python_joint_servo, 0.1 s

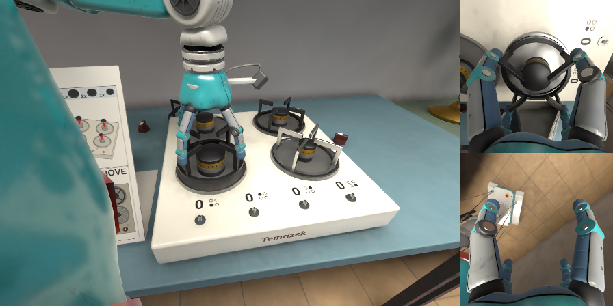R joints 91 103 -77 134 -70 86 -11, 304 -368 347, 1 1 -100, -49 -87 -1, 126, tips 0 -73 123, 72 0 123, 0 72 123, -72 0 123. L joints 25 75 -43 134 -111 86 -13, 291 333 131, -1 -1 -100, 29 -96 0, 123, tips 0 68 123, 68 0 123, 0 -68 123, -68 0 123. Torso joints 533. Base. Head 52 38. Camera 130 68 340, 49 62 -61, 78 -62 0
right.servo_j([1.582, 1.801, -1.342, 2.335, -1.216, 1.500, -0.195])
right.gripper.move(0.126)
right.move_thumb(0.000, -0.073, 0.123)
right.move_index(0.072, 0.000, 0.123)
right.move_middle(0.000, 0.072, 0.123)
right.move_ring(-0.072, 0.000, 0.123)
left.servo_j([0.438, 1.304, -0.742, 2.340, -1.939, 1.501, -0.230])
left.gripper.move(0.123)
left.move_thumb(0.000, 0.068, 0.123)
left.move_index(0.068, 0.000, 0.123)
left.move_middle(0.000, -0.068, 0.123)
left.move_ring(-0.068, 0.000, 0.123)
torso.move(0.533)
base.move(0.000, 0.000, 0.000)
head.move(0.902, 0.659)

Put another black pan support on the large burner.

left.servo_j([0.424, 1.286, -0.760, 2.323, -1.974, 1.488, -0.236])
left.gripper.move(0.108)
left.move_thumb(0.000, 0.032, 0.125)
left.move_index(0.009, 0.006, 0.118)
left.move_middle(-0.002, -0.010, 0.119)
left.move_ring(-0.007, 0.006, 0.117)
head.move(0.900, 0.658)
